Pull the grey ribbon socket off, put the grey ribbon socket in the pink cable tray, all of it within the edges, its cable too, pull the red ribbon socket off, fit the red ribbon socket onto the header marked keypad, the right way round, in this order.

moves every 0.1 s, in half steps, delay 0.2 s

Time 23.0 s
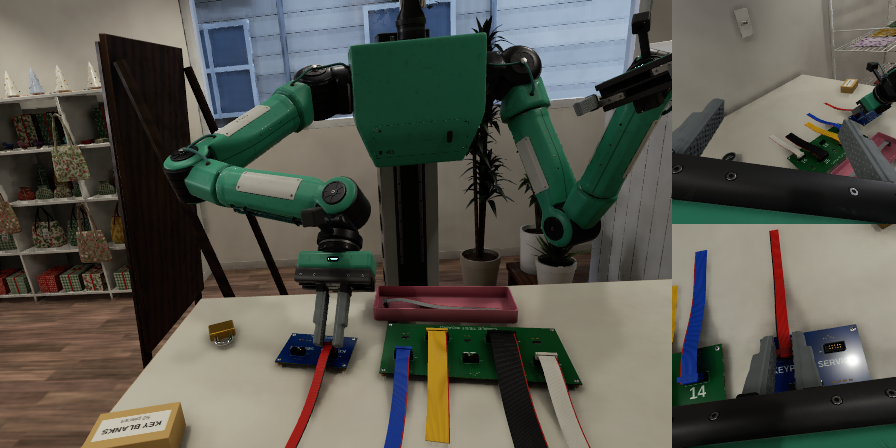C518 R486582378482571432403500526016e421533469 L599507410428507431438538569110e629586490

hold
R500512500
R500516500
R500518500
R500520500
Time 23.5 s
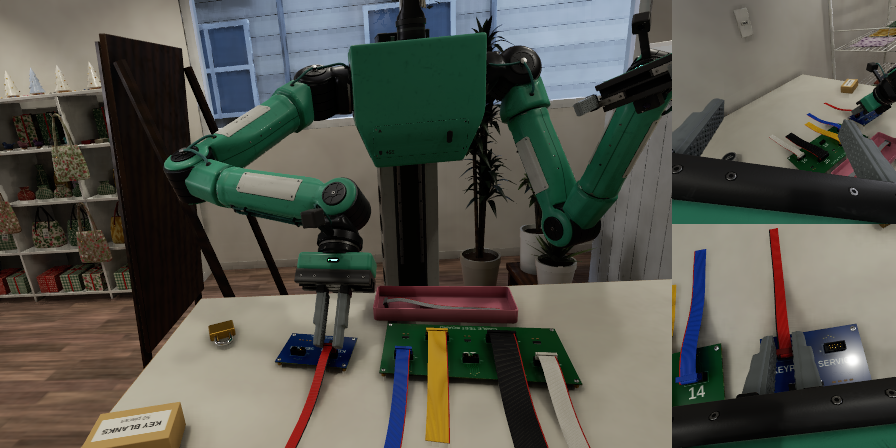C518 R486582378482571432403499526016e421533469 L599508410428507431438538569110e629586490

hold
hold
R500506502
R500500502
R500496502
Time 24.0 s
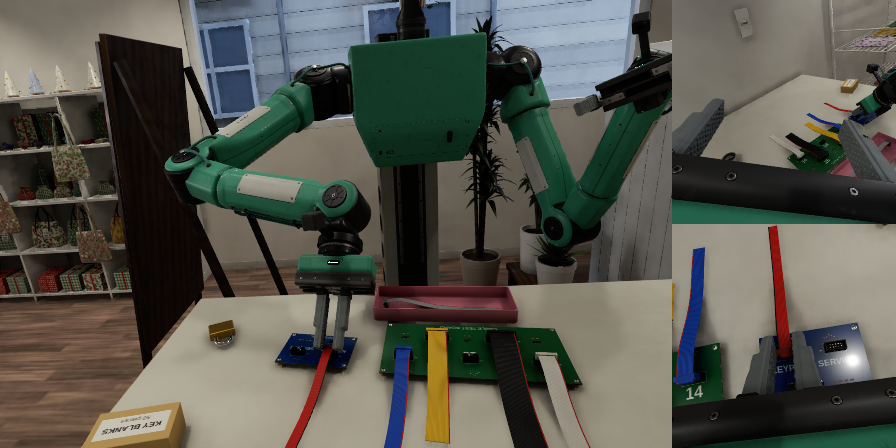C518 R486583378482571432403500526016e421534469 L599507410428507431438538569110e629586490

R500494502
hold
hold
R500494502498500500524
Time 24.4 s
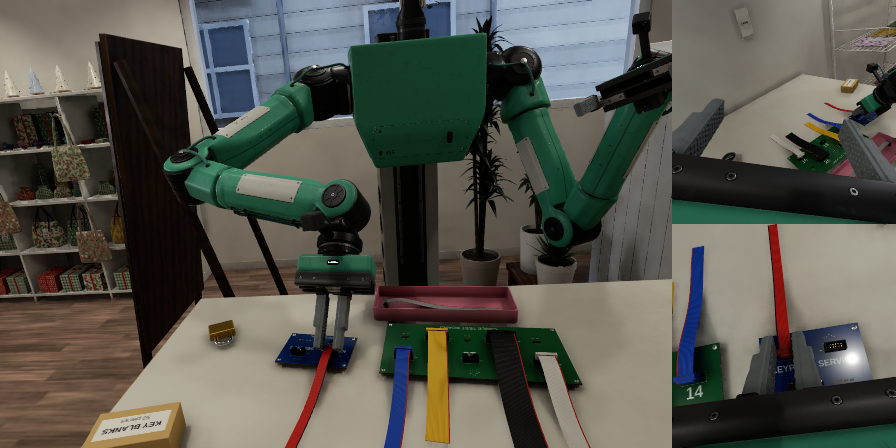C518 R486583378482572433403500526016e421533469 L598508410428507431438538569110e629586490

hold
hold
hold
R502490502
R503472504
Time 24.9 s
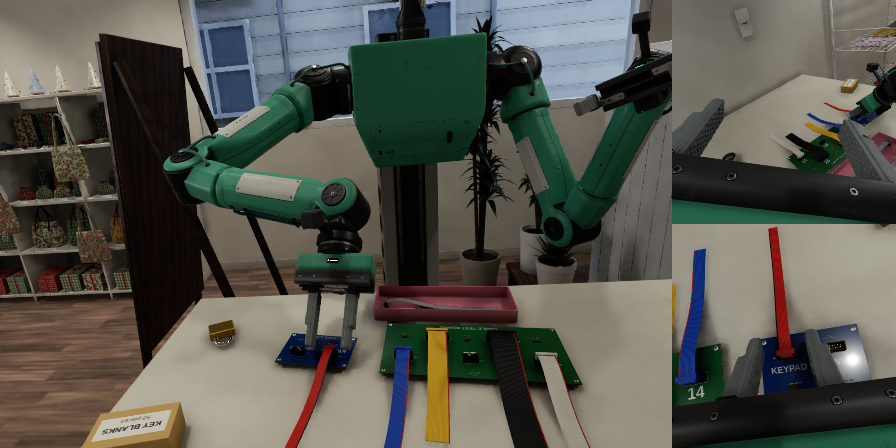C518 R486582378482572433403500526040e421533469 L598507410428507431438538569110e629586490

R504450514
R505432526e488470498
R511422537e488466498
R512424545e488470500
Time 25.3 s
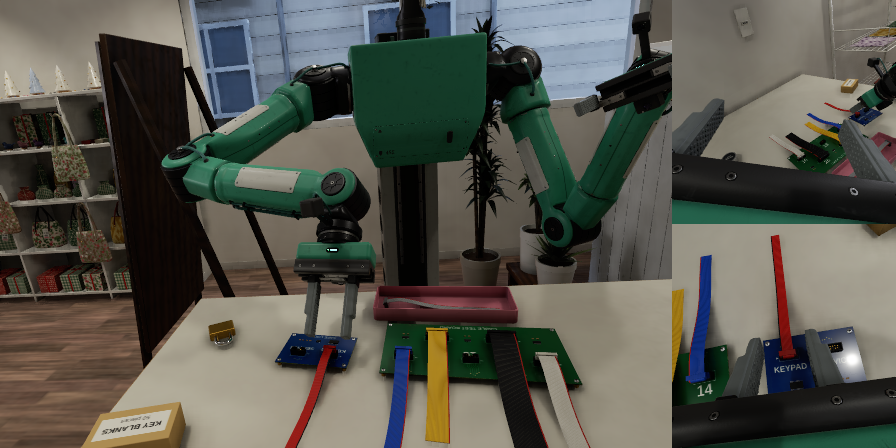C518 R487575380482572433403500526040e419529469 L598508410428507431438538569110e629586490

R512436543
R510454533
R507474519
R501488508
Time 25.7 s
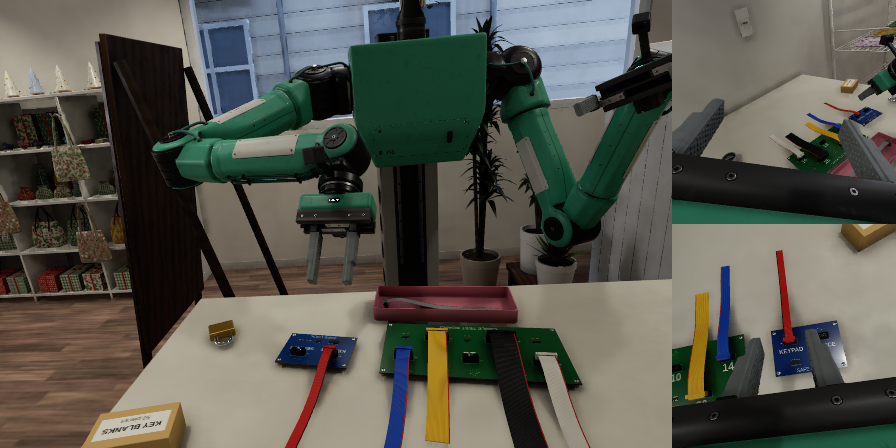C518 R489561388482571432403500526040e417524469 L599508410428507431438538569110e629586490

hold
R500498502
hold
hold
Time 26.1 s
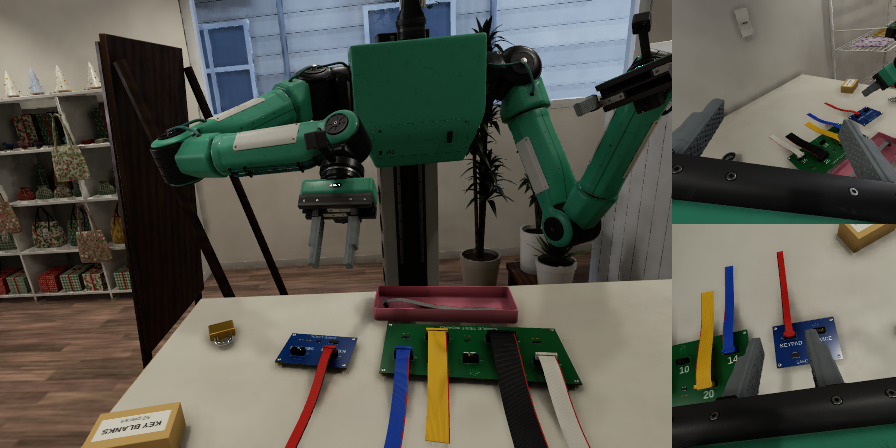C518 R489557390482572433403500526040e416523469 L598508410428507431438538569110e629586490

hold
hold
hold
hold
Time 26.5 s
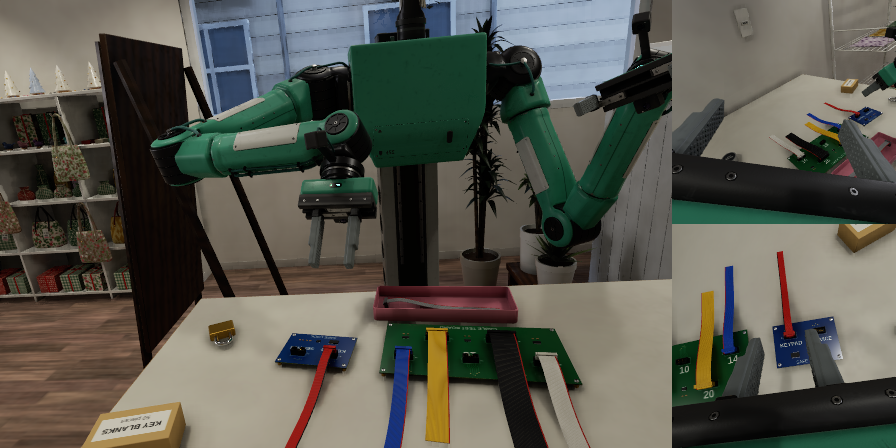C518 R489557390482572433403500526040e416523469 L598508410428507431438538569110e629586490

hold
hold
hold
hold
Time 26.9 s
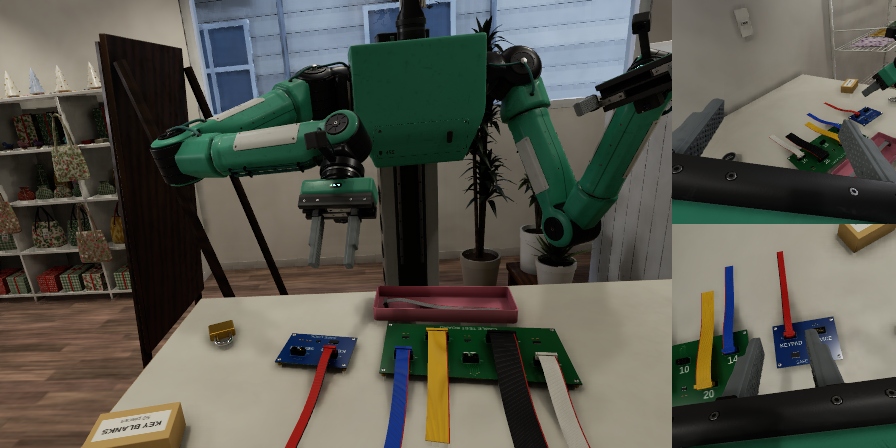C518 R489557390482572433403500526040e416523469 L598508410428507431438538569110e629586490

done
